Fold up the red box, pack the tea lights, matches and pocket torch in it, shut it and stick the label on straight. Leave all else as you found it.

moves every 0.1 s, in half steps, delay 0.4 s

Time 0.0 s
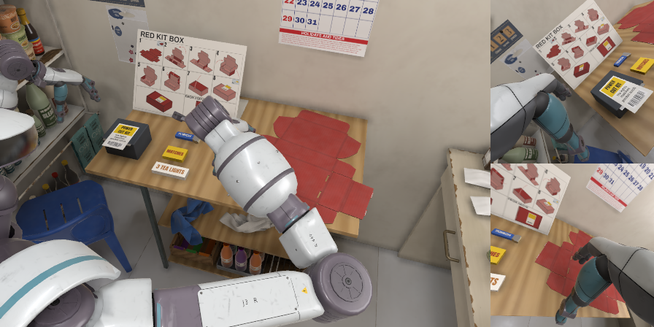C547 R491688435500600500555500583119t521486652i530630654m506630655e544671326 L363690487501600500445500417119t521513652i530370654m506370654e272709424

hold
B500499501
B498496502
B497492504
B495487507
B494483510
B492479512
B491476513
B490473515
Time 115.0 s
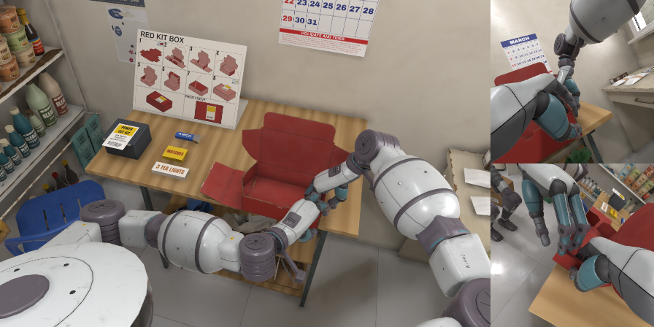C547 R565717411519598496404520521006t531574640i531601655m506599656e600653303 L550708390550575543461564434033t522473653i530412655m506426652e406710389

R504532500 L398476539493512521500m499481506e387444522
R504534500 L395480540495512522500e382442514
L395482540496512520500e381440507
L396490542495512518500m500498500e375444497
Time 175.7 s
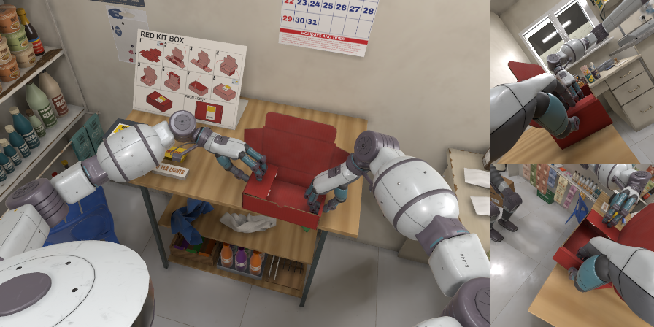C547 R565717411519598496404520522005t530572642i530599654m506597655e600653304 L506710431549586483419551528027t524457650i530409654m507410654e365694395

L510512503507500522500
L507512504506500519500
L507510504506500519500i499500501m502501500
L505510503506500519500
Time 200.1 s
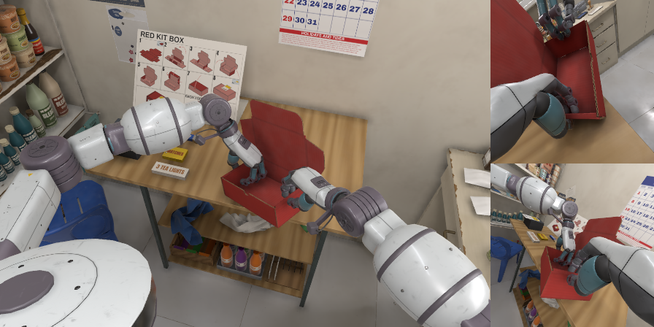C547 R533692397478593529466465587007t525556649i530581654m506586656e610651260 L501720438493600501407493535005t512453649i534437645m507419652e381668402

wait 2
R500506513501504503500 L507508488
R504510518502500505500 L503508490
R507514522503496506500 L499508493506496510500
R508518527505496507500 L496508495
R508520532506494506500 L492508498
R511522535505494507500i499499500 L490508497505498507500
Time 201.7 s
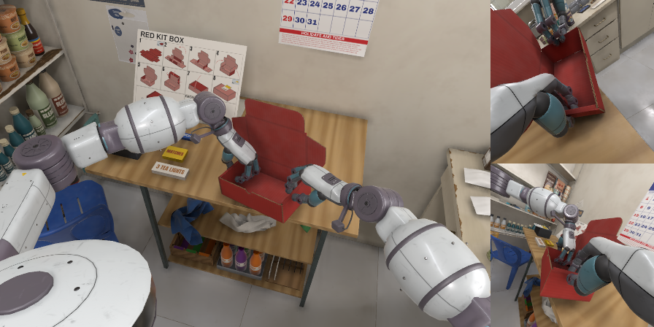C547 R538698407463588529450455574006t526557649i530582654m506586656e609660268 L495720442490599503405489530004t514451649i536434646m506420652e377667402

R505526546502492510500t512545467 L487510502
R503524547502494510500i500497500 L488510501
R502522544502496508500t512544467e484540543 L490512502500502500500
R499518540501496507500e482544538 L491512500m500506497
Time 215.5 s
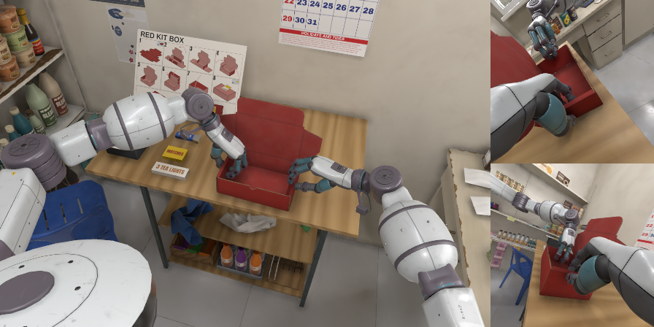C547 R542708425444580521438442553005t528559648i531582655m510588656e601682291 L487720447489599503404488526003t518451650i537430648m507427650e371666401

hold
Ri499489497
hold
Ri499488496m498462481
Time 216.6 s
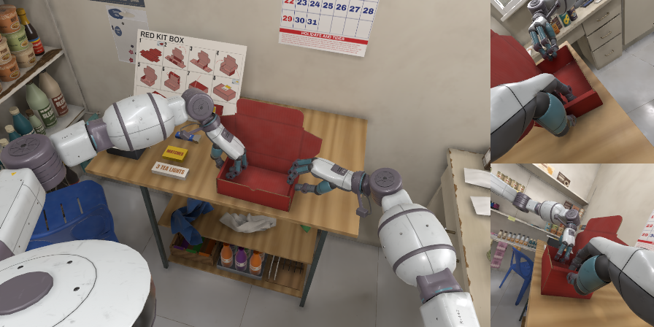C547 R542710425444580522439442554016t533557648i530593655m510595656e601684291 L487720446489599503404488526003t518451650i537430648m507427650e371666401

Rt498508498
hold
hold
Rm500499500
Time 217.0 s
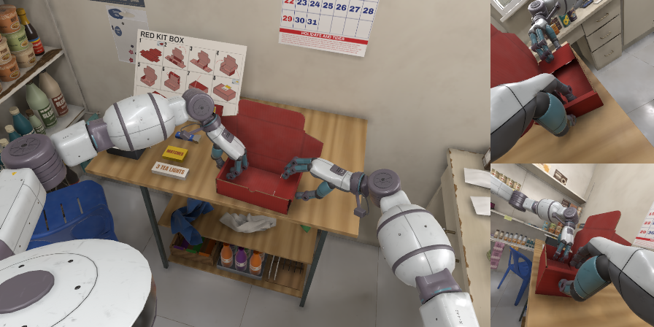C547 R542710425444580522440442556048t537539651i531606655m513609657e601684291 L487720446489599503404489526003t518451649i537430648m507426650e371666401

hold
R500500500
R499498497
R497496496
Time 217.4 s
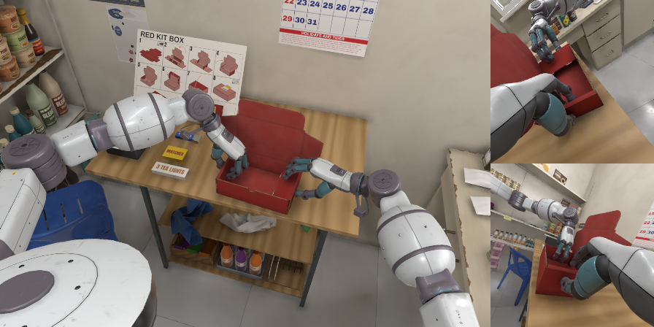C547 R542710425444580522440442556041t536544650i531606655m511605657e601684291 L487720446489599503404489527003t518451649i537430648m507426650e371666401

hold
R500500500
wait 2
R498502504500496496500
R494502506499490488500
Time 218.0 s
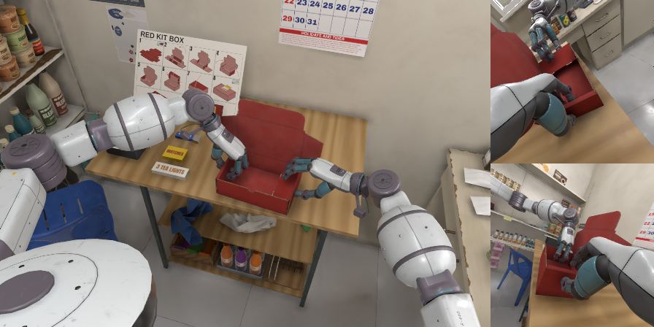C547 R541709424444580522440442556041t535544650i531606655m511605657e601684290 L487720446489599503404489527003t518451649i537430648m507426650e371666401

R491502509500484479500
R488502510498480474500
R491504509497480471500
R491506509499480472500t500501500
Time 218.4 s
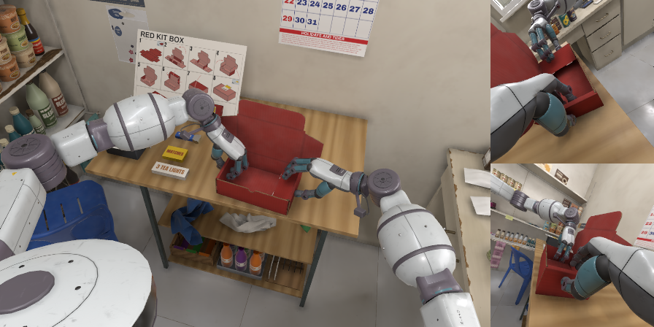C547 R541710425446582520436445554040t536545650i531605655m511605657e601683292 L487720446489599503404489527003t518451649i537430648m507426650e371666401

R489506508501482473500e490470536
R490506506501482473500
R492508502499486472500
R492510502495490475500
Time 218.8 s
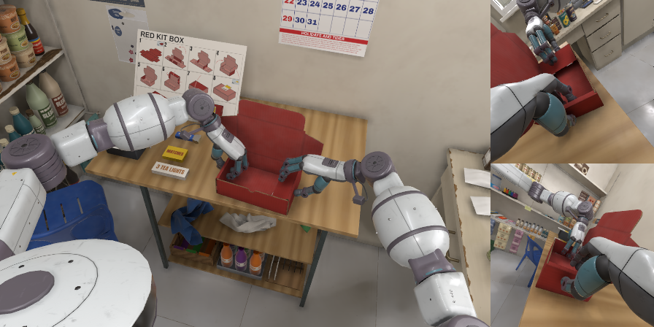C547 R540711426460591513420459544041t536544650i531606655m511605657e599678301 L487720446489599503404489527003t518451649i537430648m507426650e371666401

R496510503493496476500
R499512502492500477500
R503514499492500477500
R505514498492500480500
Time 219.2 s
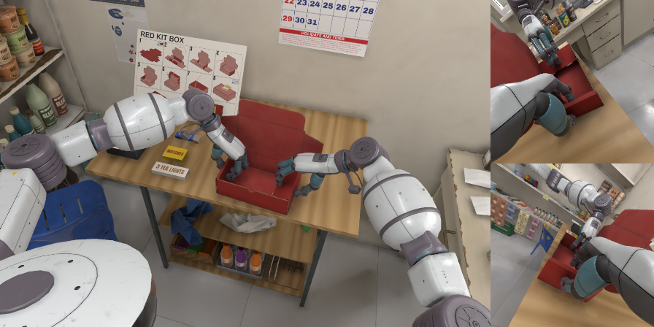C547 R539712426477597509410475535041t536544650i531606655m511605657e597673307 L487720446489599503404489527003t518451649i537430648m507426650e371666401

R505510498496500486500
hold
R503502499499500497500m500499500
hold
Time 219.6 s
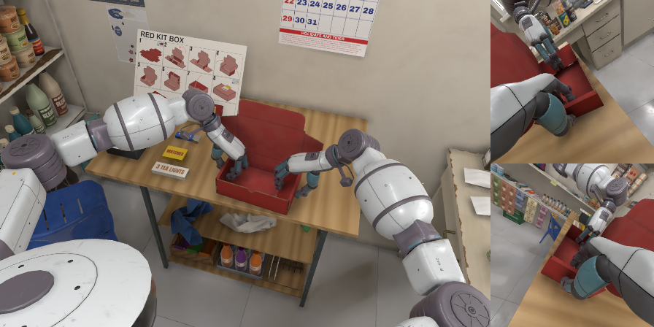C547 R540715426492600503407492536040t536545650i531606655m511605657e595669311 L487720446489599503404489527003t518451649i537429648m507426650e371666401

Rm499498500
Rt497496502i499500500m498499500
Rt487512500i499484500m495501498
Rt491527490i501491502m495500498
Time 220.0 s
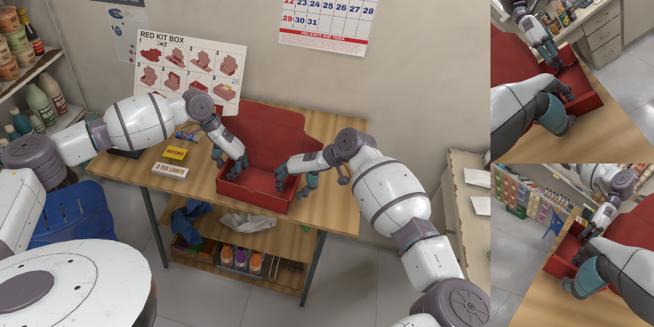C547 R541715426495600502407495536040t536545650i531606655m511605657e595668311 L487720446489599503404489527003t518451649i537429648m507426650e371666401

Rt496529488i502481498m497484499
Rt502531483i504481497m498491503
R494500503t501530481i503481496m500482495
Rt501530480i501481495m501482494
Rt500530478i499482495m501482494
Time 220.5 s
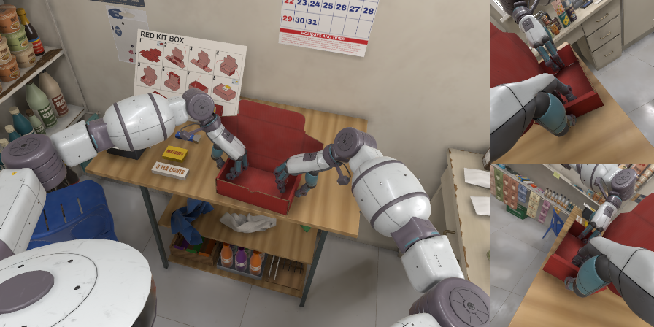C547 R542715425496600502407495536019t526558648i531593656m506601655e595668311 L487720446489599503404489527003t518451650i537430648m507426650e371666401

Rt500531476m501483493
Rt499531476m501483493
hold
Rt499531476
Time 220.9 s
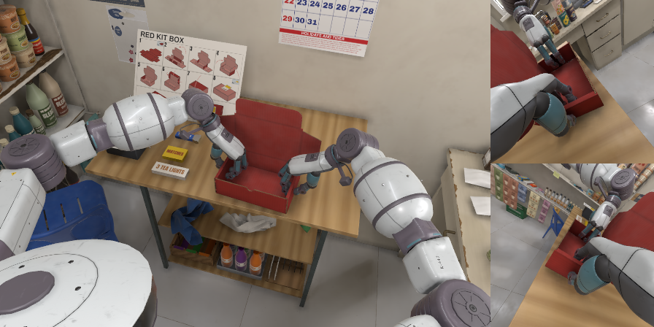C547 R542715425495600502407495536002t526563645i536585654m506586653e596668310 L487720446489599503404489526003t518451650i537430648m507426650e370666401

hold
L507508495499502502500
R488504505496500491500
R486506506490500477500e486468531
R482506509486500466500e478456545
R482506509487498461500
R485506508489498469500
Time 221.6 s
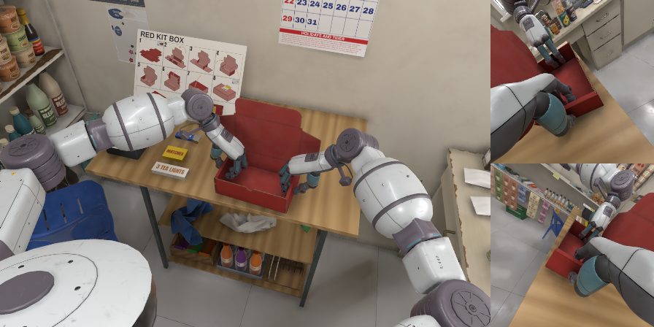C547 R542715425497600501407496536002t526562644i536584654m506585653e595668311 L487720446489599503404488527003t518451650i537430648m507426650e371666401

hold
hold
R494506503497500496500
R493508505497500494500
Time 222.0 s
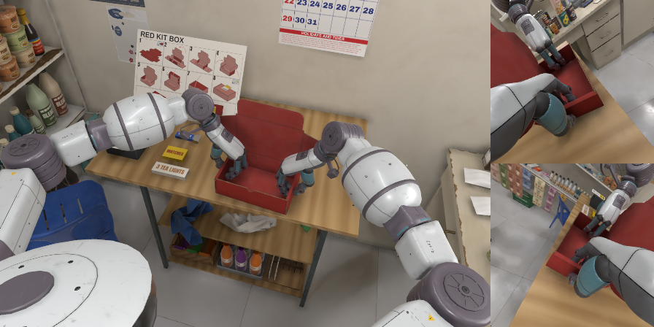C547 R541716425519598493408520535004t525559646i536583654m506584652e592661318 L486720446488599503404488526003t518451650i537430648m507426650e371666401

R493510505495500488500
R491512504494500486500
R493516505494500486500
hold
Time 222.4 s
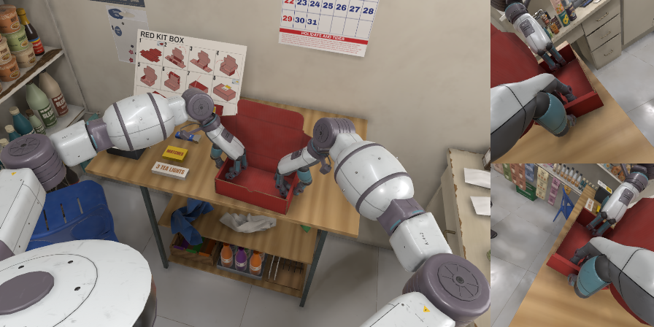C547 R541716425521598492409522535005t525558646i536583654m506584652e591660319 L486720446488599503404488526003t518451650i537430648m507426650e371666401

hold
hold
R495518504496500491500
R495520504493500487500
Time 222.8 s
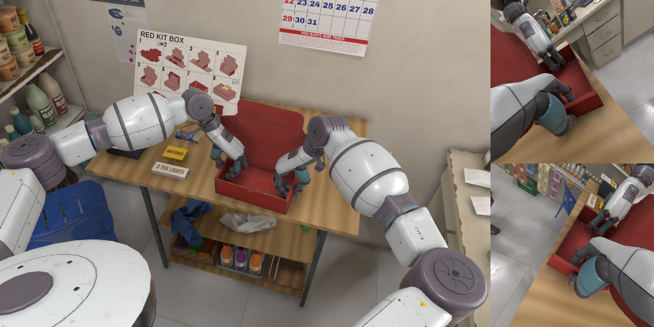C547 R540716426527596490411529535006t525557646i535583653m506583651e590659322 L486720446488599503404488526003t518451650i537430648m507426650e371666401

R495522504493500487500
R495524504493500487500
hold
hold
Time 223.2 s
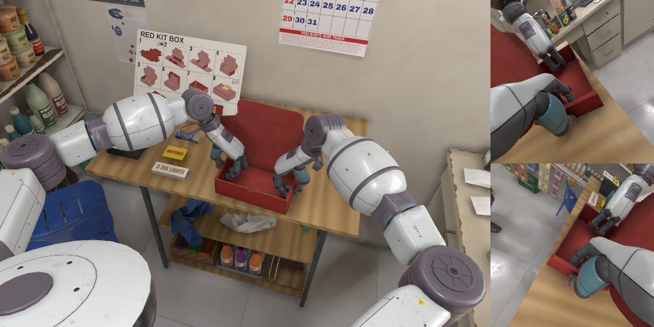C547 R540716426530595490412531534006t525557647i535583653m506583651e589658323 L486720446488599503404488526003t518451650i537430648m507426650e371666401

hold
Lt502507499i500490500m500490499
Lt500525503i499487502m500490500
Lt500530504i499486503m500489500
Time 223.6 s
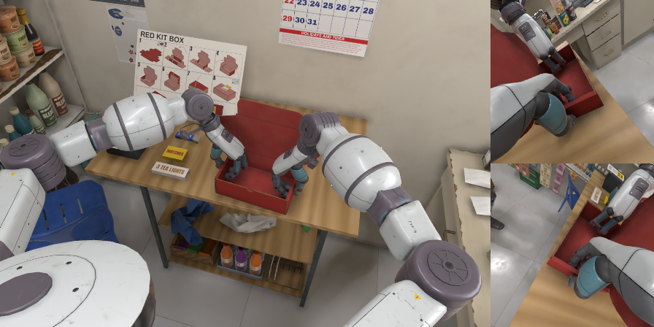C547 R540716426533594489413535534006t525556647i535582653m506583651e588657324 L486720446488599503404488526003t518451650i537430648m507426650e371666401

Lt498528502i498488503m500494502
Lt500505500i496500502m499500503
Lt500494500i496506502m499505503
Lt501490500i497508501m499505502
Li498503502m500503502
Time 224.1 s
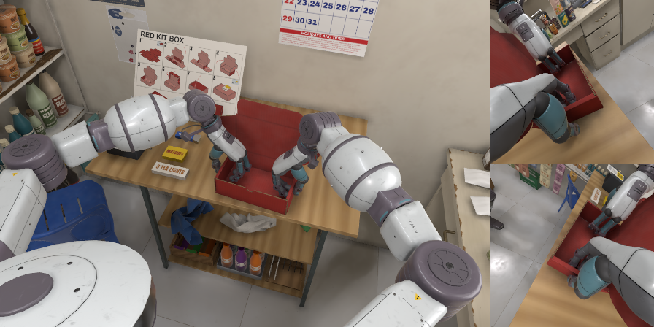C547 R540716426533594489413534534006t524556647i535582653m506583651e588657324 L487721445488599503405488527048t517482653i535414651m507414651e372667402

Lt500497500
Li499499502
Li498497501
Li498496502
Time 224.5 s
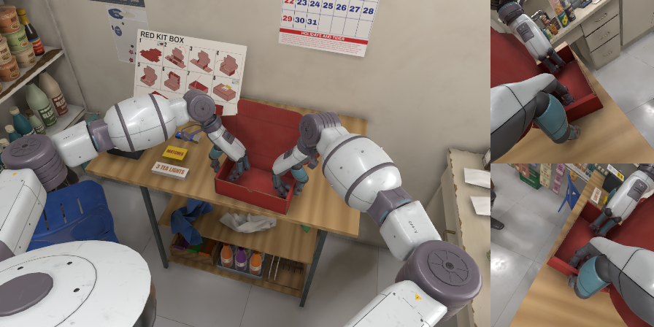C547 R540716426533594489413535534006t524556647i535582653m506583651e588657324 L487721445488599503405488527033t518473653i531421653m506419654e371667402

L502502505i498494501
L502488505i500493501
L500470504i501495500
L501450503499502497500i502502499
L501438503497506496500i501504499e501468503
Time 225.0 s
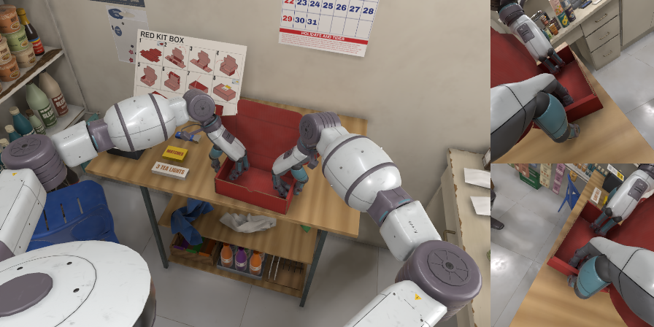C547 R540716426533594489413535534006t524556647i535582653m506583651e588657324 L487720445488599503405488527032t518472653i529420655m506419654e372666402

L502432505497508496500i500504499
L502436505499506497500
L503462504499504497500
L500488504
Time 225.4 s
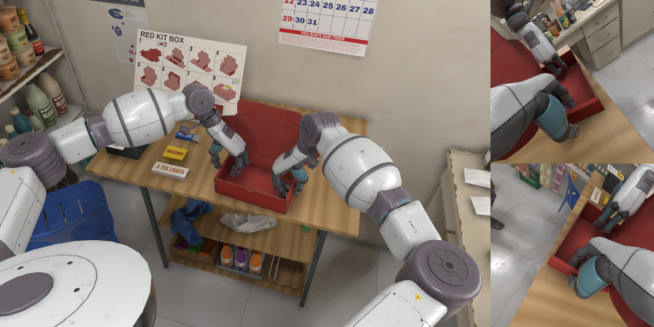C547 R540716426533594489413535534006t524556647i535582653m506583651e588657324 L487710445490599503405490529033t518472653i530417655m506419654e371662402

L500504504
hold
Lt503498500m500502500
Lt503495500i500504500m500505500
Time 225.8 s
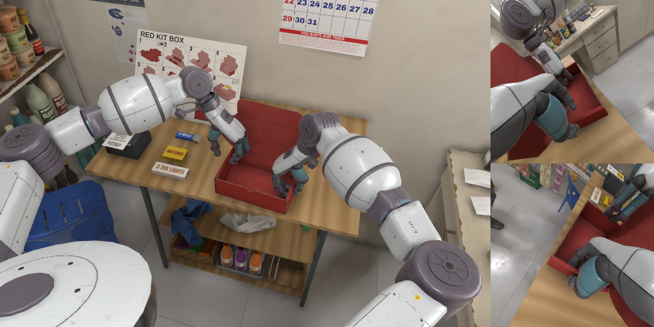C547 R540716426533594489413535534006t524556647i535582653m506583651e588657324 L488701445492600503406492532033t518472653i530419654m506419654e372659402

hold
Lt501496501m500505500
Lt500497500i500504500m500505500
Lt500496500m500505500
Lt500495500i500504500m500505500
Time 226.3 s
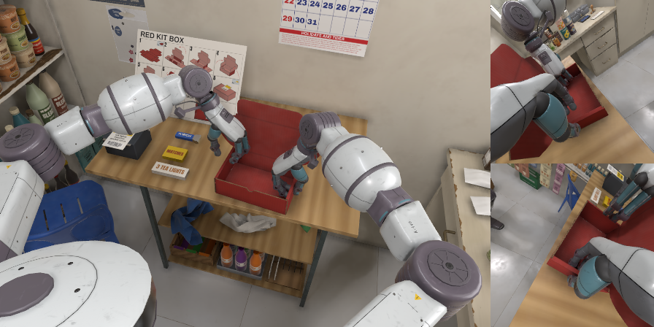C547 R540716426533594489413535534006t524556647i535582653m506583651e588657324 L488701445492600502406491532025t521468653i530422654m506423654e372659402

Li500504500m500505500
Lt500496500i500504500m500505500
Lt500495500i500504500m500505500
Lt500495500i500504500
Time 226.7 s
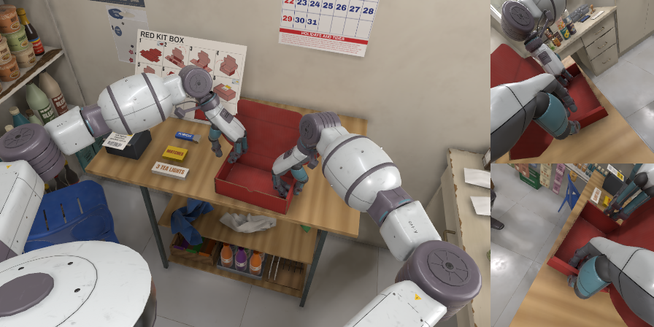C547 R540716426533594489413535534006t524556647i535582653m506583651e588657324 L488701445492600502406491532017t521464653i530425654m506429655e372659402

Lt500495500i500504500
Lt500495500i500505500
Lt500495500
Lt500495500
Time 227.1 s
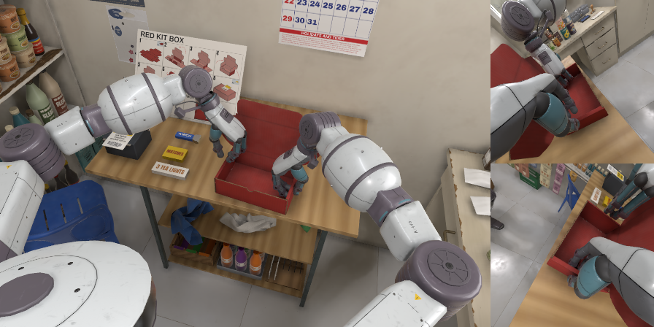C547 R540716426533594489413535534006t524556647i535582653m506583651e588657324 L488701445492600502406491532005t521458653i530431654m506435655e372659402

Lt500495500
Lt500498499i500502499m500501499
Lt501494498i500505498m500502499
Lt501494498
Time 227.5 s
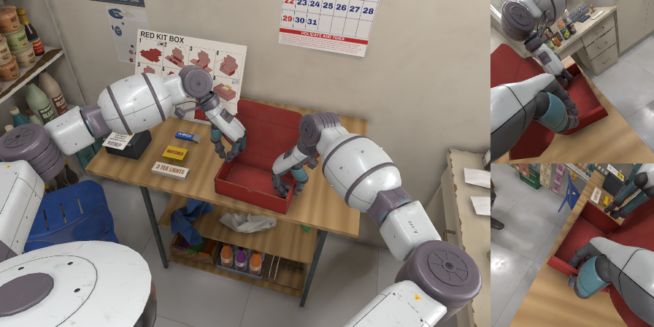C547 R540716426533594489413535534006t524556647i535582653m506583651e588657324 L488701445492600502406491532000t521452653i530435655m506436655e372659402

Lt500497499i500503499m500501500
hold
hold
L500502504
Lm500499500
